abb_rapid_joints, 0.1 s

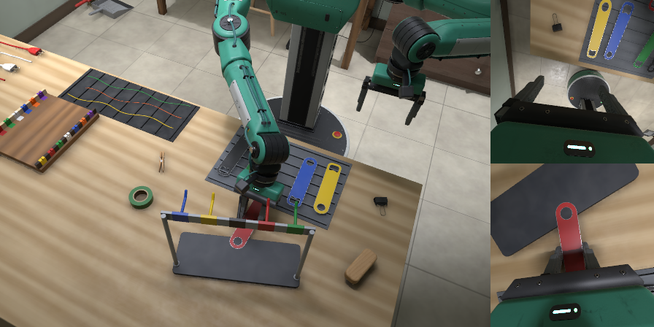R joints 79 -14 -90 25 66 -66 50, 824 83 15, 39 -4 -92, -9 -100 1, 39. L joints 101 60 -90 111 -81 97 -128, 529 315 218, 0 0 -100, 0 -100 0, 110. Torso joints 576. Camera 1309 238 887, -58 -21 -79, -37 93 3
T_ROB_R: MoveAbsJ [79.5,-14.4,-90.5,25.2,65.8,-66.1,50.1], vmax, fine, tool0;
T_ROB_R: g_MoveTo 39.4;
T_ROB_L: MoveAbsJ [101.4,60.3,-89.8,111.3,-81.1,97.3,-128.4], vmax, fine, tool0;
T_ROB_L: g_MoveTo 110.0;
Set_torso [575.7];

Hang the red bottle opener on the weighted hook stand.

T_ROB_R: MoveAbsJ [80.3,-13.3,-90.2,27.8,65.6,-67.4,51.2], vmax, fine, tool0;
T_ROB_R: g_MoveTo 24.8;
